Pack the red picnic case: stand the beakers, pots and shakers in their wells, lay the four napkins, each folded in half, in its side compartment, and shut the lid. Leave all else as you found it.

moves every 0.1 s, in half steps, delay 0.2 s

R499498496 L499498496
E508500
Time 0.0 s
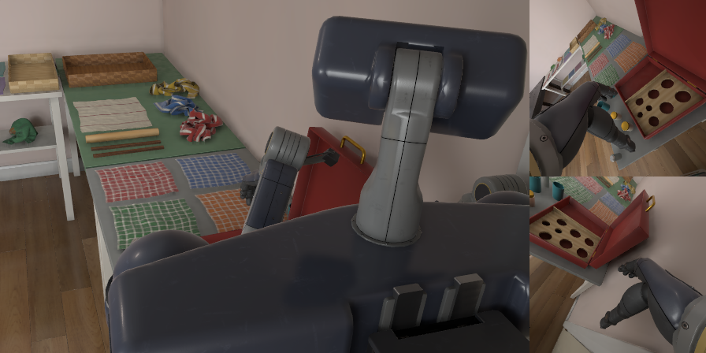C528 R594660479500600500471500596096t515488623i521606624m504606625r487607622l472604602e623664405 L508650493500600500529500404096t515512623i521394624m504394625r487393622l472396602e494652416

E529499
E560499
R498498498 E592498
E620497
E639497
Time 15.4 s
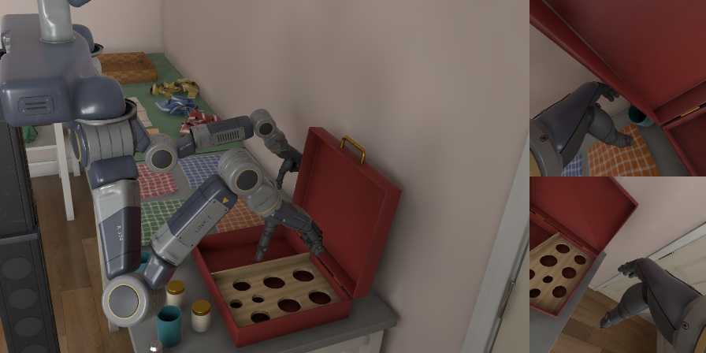C528 R517660476500600500592500539096t515488623i521606624m504606625r487607622l472604602e447664440 L532699616499600500408499461085t515503624i524403626m506403625r490460566l479461560e433663589

hold
hold
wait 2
L495496502
hold
hold
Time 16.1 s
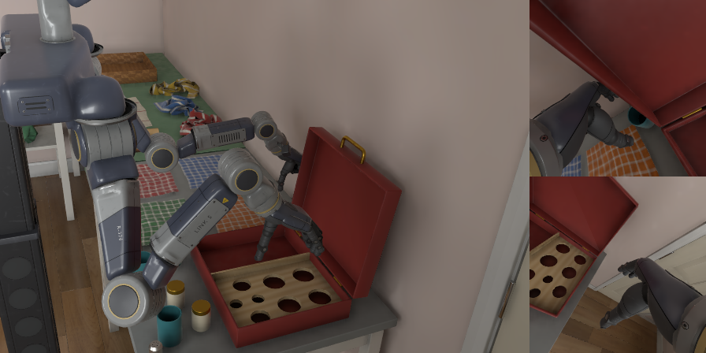C528 R517660476500600500592500539096t515488623i521606624m504606625r487607622l472604602e447664440 L532699616500600500408500461085t515503624i524403626m506403625r490460566l479461560e434663589

hold
L503520497
L510542496
L513552495
L510554496
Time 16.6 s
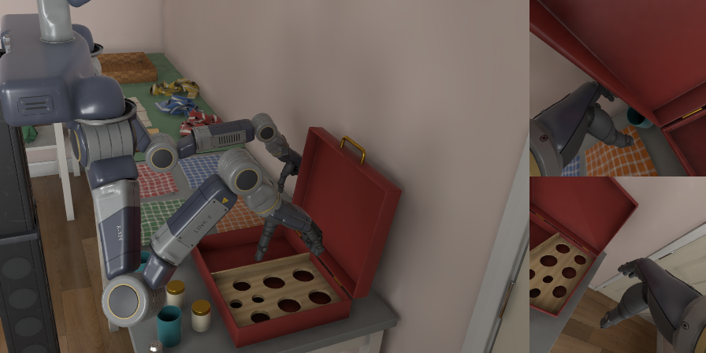C528 R517660476500600500592500539096t515488623i521606624m504606625r487607622l472604602e447664440 L533703616499600500408499461085t515503624i524403626m506403625r490460566l479461560e434663589

L503554497
L501550498
L498540499
L497530501
L497516503
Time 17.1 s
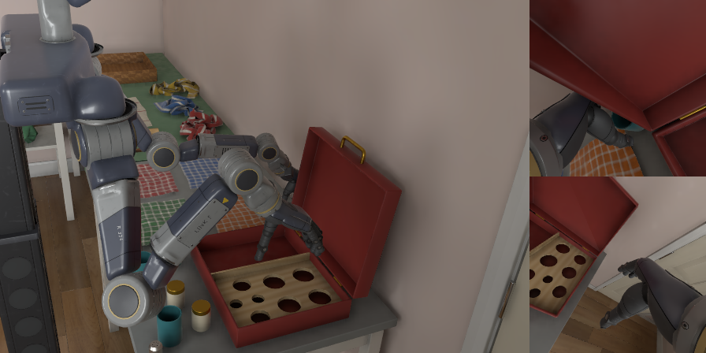C528 R517660476500600500592500539096t515488623i521606624m504606625r487607622l472604602e447664440 L536717615499600500408500461085t515503624i524403626m506403625r490460566l479461560e435662589

hold
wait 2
Lt500495500i500503500m500504500
Lt500494500i500504500m500505500
Lt500494500i500504500m500505500
Lt500494500i500504500m501505500
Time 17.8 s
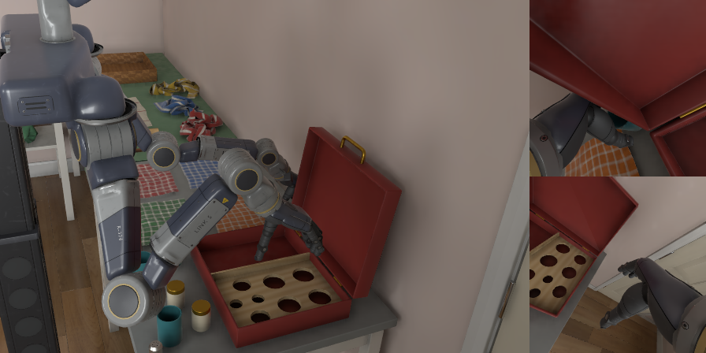C528 R517660476500600500592500539096t515488623i521606624m504606625r487607622l472604602e447664440 L535720615500600500408500461080t515501624i524405626m506406625r490460566l479461560e435662589

Lt500494500i500504500m501505500
Lt500494500i500504500m500505500
Lt500495500i500504500m500505500
Lt500495500i500504500m500505500
Lt500495500i500504500m500505500
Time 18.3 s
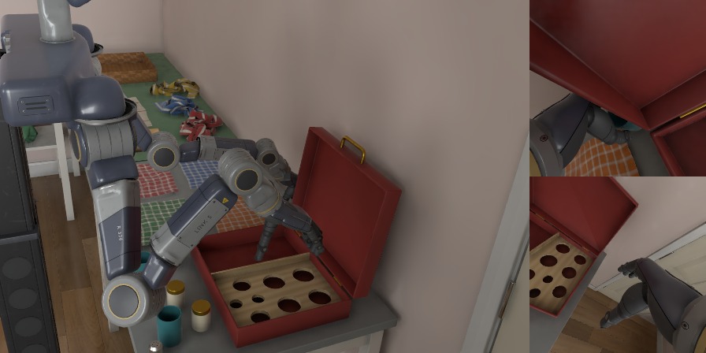C528 R517660476500600500592500539096t515488623i521606624m504606625r487607622l472604602e447664440 L535720615500600500408500461064t515491624i524411626m506413625r490460566l479461560e435662589

Li500504500m500505500
Lt500496500i500504500m500505500
Lt500496500i500504500m500505500
Lt500501500i500505500m500500499
Lt500498500i500501500m500501500
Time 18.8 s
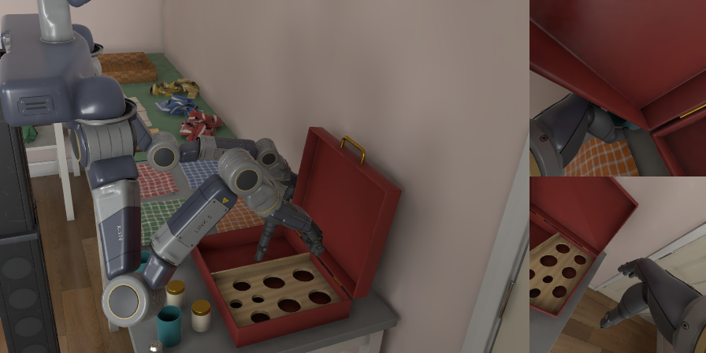C528 R517660476500600500592500539096t515488623i521606624m504606625r487607622l472604602e447664440 L535720615500600500408500461053t515487624i524417626m506420625r490460566l479461560e435662589

Lt500493499i500501499m500503499r500500498l500500499
Lt501487499i500503499m500506499r500500497l501500497
Li500504500r500500497
Lt500488499i499506500m500507499r500500497l501499497
Lr500500497
Lr500500497l501500498
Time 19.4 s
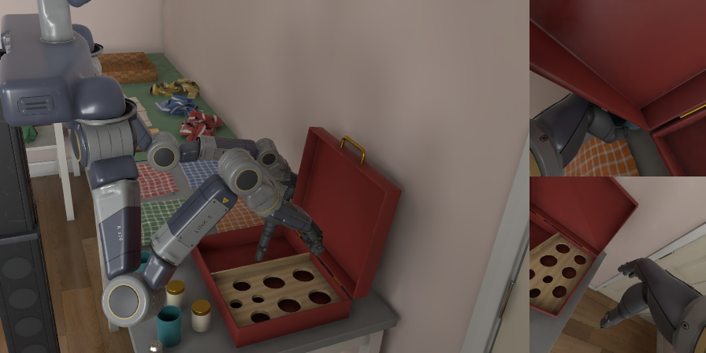C528 R517660476500600500592500539096t515488623i521606624m504606625r487607622l472604602e447664440 L535720615500600500408500461051t516485624i524418625m506421625r490460563l479461557e435662589

Lr500500497l500500498
L496494500
L495474502t501488499r500499497l500500498
L495452502
L490432502r500499498l500499498
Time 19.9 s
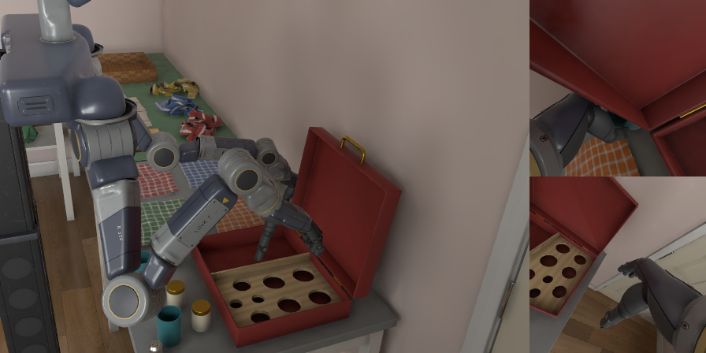C528 R517660476500600500592500539096t515488623i521606624m504606625r487607622l472604602e447664440 L535719615500600500408500461051t515486624i523418625m506421625r490460559l479460554e434662589

L484422502
L474428495
L462442488r500499499l500499499
L443460480
L429472472
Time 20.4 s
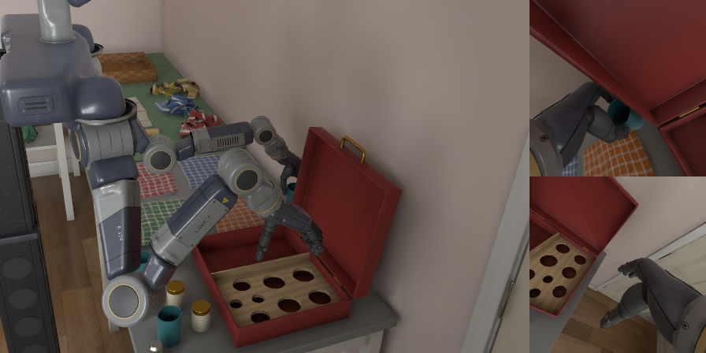C528 R517660476500600500592500539096t515488623i521606624m504606625r487607622l472604602e447664440 L531701614500600500408500461051t515486625i523418625m506421625r490459557l478459552e432664588

L423480467r499498499
L423482465
L434486461
L450488455
L478492445497504501500
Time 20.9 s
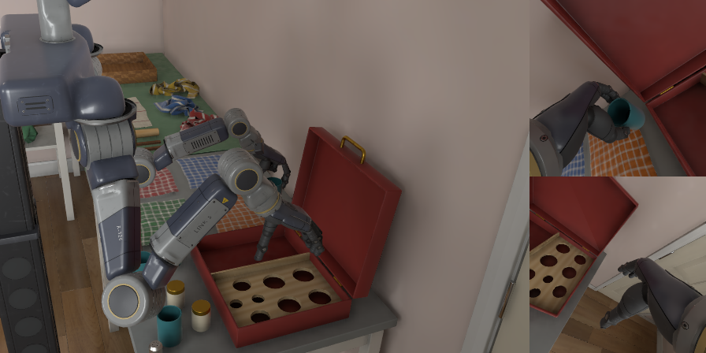C528 R517660476500600500592500539096t515488623i521606624m504606625r487607622l472604602e447664440 L512693606500600500408500461051t515486625i523418625m506421625r490457556l478458551e419673584

L503498436498506499500
L522500429500508500500
L533500423499508502500
L538500421500508500500
L537500422500508500500
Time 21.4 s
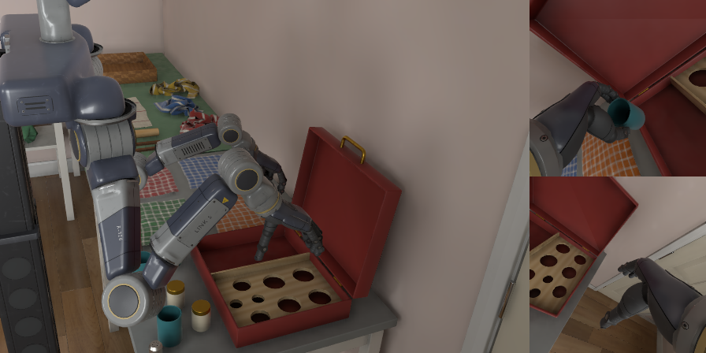C528 R517660476500600500592500539096t515488623i521606624m504606625r487607622l472604602e447664440 L511692588500600500406500465051t515486625i523418625m506421625r490457556l478458551e415675580

L535500423500508500500
L535500423500508500500
L535500423498508499500
L537498422499508497500
L537500422501508498500
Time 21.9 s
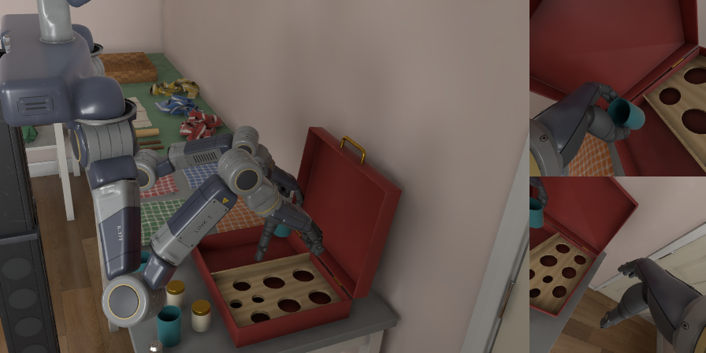C528 R517660476500600500592500539096t515488623i521606624m504606625r487607622l472604602e447664440 L522693566499600500404499473051t515486625i523418625m506421625r490457556l478458551e424670576

L536502426500508500500
L530512439498508499500
L528524455499506497500
L519534476
L512536492
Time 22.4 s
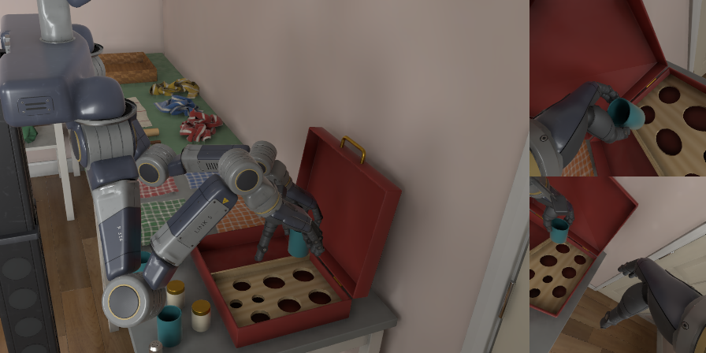C528 R517660476500600500592500539096t515488623i521606624m504606625r487607622l472604602e447664440 L533697545500600500402500480051t515486625i523418625m506421625r490457556l478458551e435661568

L508534501
L506526502
L501514503
hold
hold
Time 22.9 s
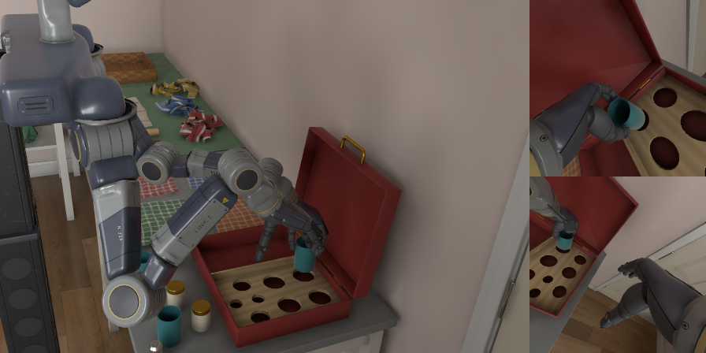C528 R517660476500600500592500539096t515488623i521606624m504606625r487607622l472604602e447664440 L536705544500600500402500481051t515486625i523418625m506421625r490457556l478458551e436660567

hold
hold
L497508501
L497520501
L497526501
L497526501
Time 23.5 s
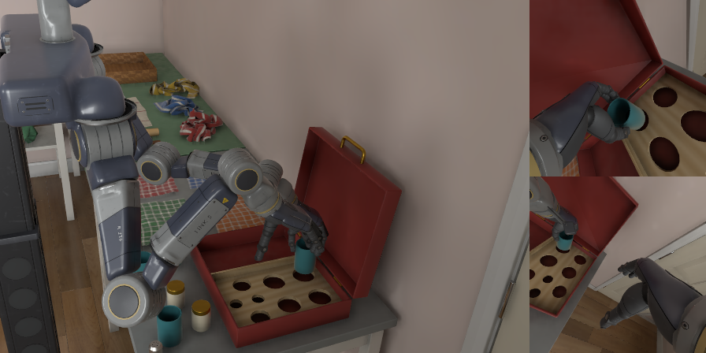C528 R517660476500600500592500539096t515488623i521606624m504606625r487607622l472604602e447664440 L536706544500600500402500480051t515486625i523418625m506421625r490457556l478458551e436660567

L497528501
L497528501t499488499i500506500
L497524501
L497518501
L497514501
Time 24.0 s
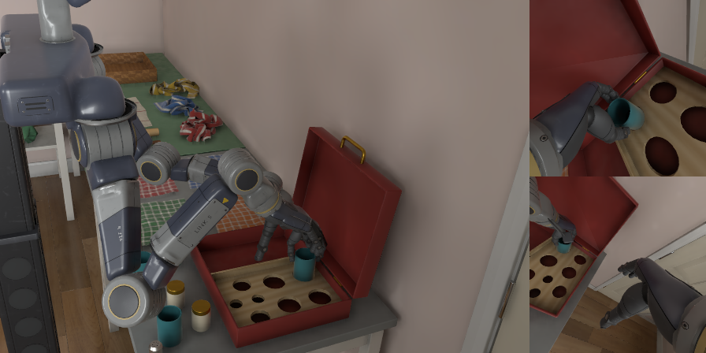C528 R517660476500600500592500539096t515488623i521606624m504606625r487607622l472604602e447664440 L536715545500600500402500480051t515486625i524419626m506421625r490457556l478458551e436660567

L497510501
Lt502488498
L496502500
hold
hold
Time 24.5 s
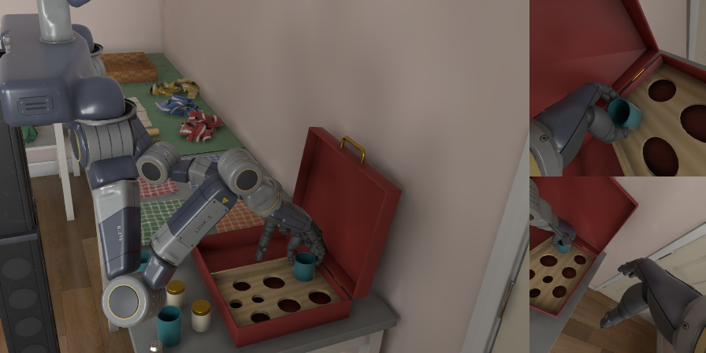C528 R517660476500600500592500539096t515488623i521606624m504606625r487607622l472604602e447664440 L536718545500600500402500481050t514486624i524419626m506421625r490457556l478458551e436660567

Lt501491499i500504500m500505499
Lt500497500i500501500m500502500
Lt500501500i500499500m500499500
Lt500502500i500498500m500498500
Lt500503500i500496500m500496500
Lt500504500i500496500m500496500
Lt500507500i500494500m500492500r500502504l501502504
Li500497500l500501503
Lr500502507l501502506
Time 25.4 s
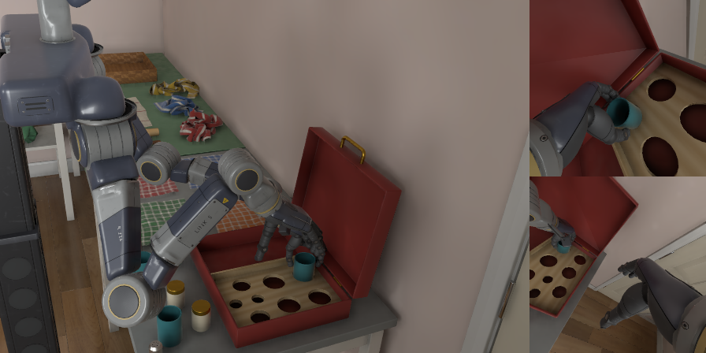C528 R517660476500600500592500539096t515488623i521606624m504606625r487607622l472604602e447664440 L536718544500600500402500481058t514489624i524415626m507417625r490457556l478458551e436660567

Lr500500504l500500503
Lr500500504l500500503
Ll500500502
Lr500500502l501501503
Lr500500502l501500501
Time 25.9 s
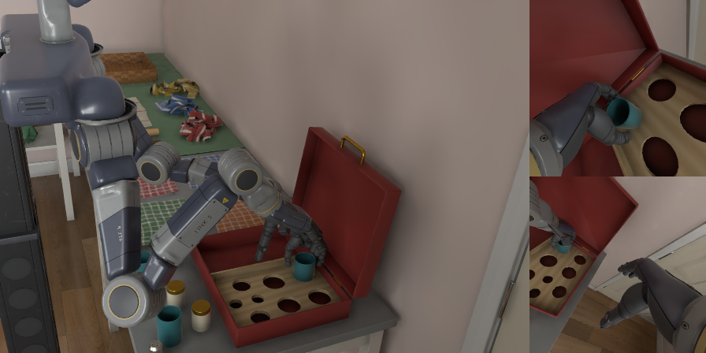C528 R517660476500600500592500539096t515488623i521606624m504606625r487607622l472604602e447664440 L536718544500600500402500481069t514495624i524412626m507411625r490459563l478460557e436660567

Ll501500501
L497494501r500501501
L496474500
L493452501
L490434504
L485424509
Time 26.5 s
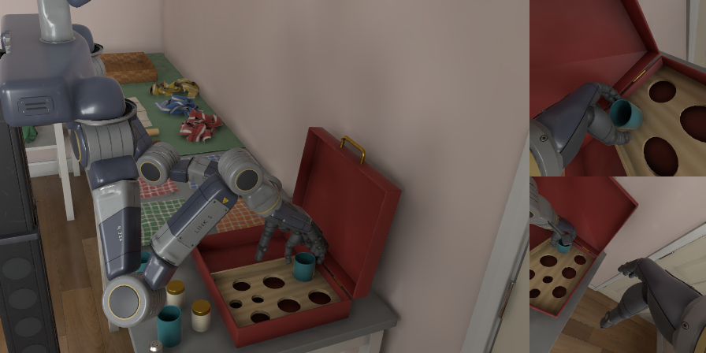C528 R517660476500600500592500539096t515488623i521606624m504606625r487607622l472604602e447664440 L536713544500600500402500481069t514495624i524412626m507411625r490460566l479461560e435661567

L474432521
L463450536500498500500
L450466551499496502500
L442474560499496502500
L440480566500496500500
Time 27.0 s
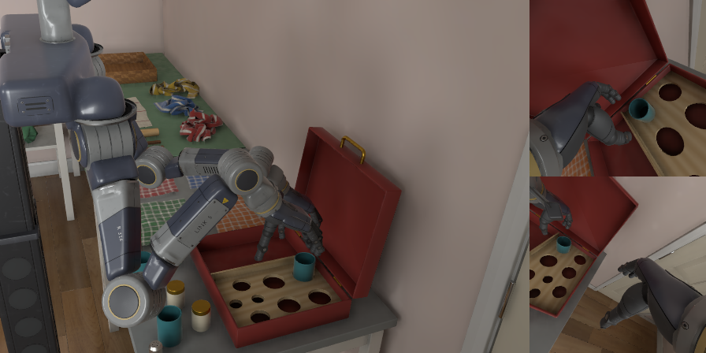C528 R517660476500600500592500539096t515488623i521606624m504606625r487607622l472604602e447664440 L529698550501600500402501479069t514495624i524412626m507411625r490460566l479461560e432665570

L440482566500496500500
L440480566501496503500
L440480566501496503500
L440482566500496500500
L440482566500496500500
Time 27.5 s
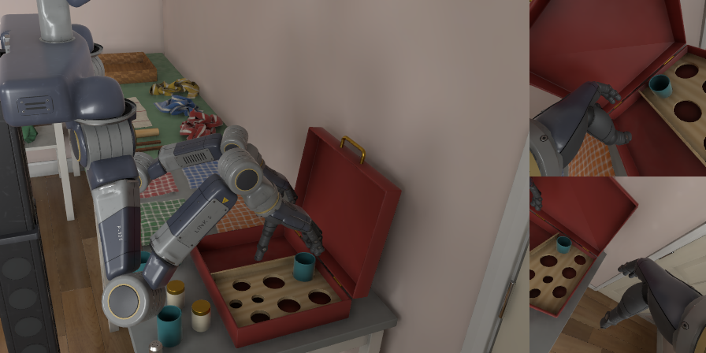C528 R517660476500600500592500539096t515488623i521606624m504606625r487607622l472604602e447664440 L513692568500600500403500476069t514495624i524412626m507411625r490460566l479461560e419673576

L440480566500496500500
L440480564500496500500
L440480564501496503500
L438480565501496503500
L440480566500494500500
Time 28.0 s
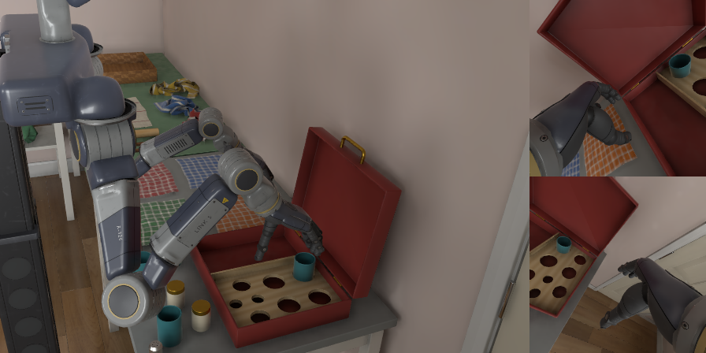C528 R517660476500600500592500539096t515488623i521606624m504606625r487607622l472604602e447664440 L497687586501600500404500472069t514495624i524412626m507411625r490460566l479461560e407678580

L440480564
L440480566500496500500
L440480566
L439480563499496502500
L439480563499494502500
